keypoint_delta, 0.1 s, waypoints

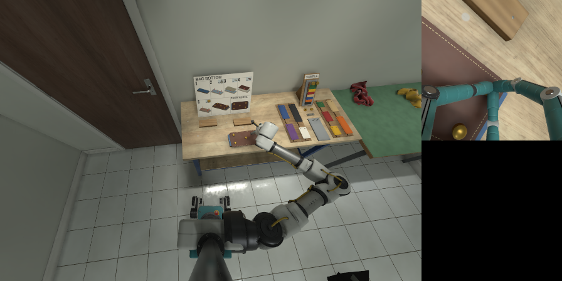R 332 893 509, 11 87 48, 94 -24 22, 0, tips 0 -4 199, 4 4 200, -5 5 199. Base. Camera 1781, 0 90 44, 100 0 0

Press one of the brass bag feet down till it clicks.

R506484463499500499498500499t500506498i491493496m507494497 B499500500
